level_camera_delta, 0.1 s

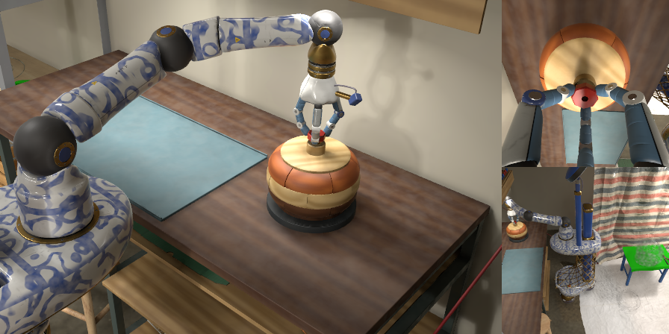R 158 710 1245, 0 100 0, -93 0 -38, 34, tips 0 -26 146, 21 13 146, -21 13 146. Base. Camera 918, 1 54 84, 100 -1 0

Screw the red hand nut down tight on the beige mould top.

R500499500500499500486t500501499i498499500m501499499 B500500500
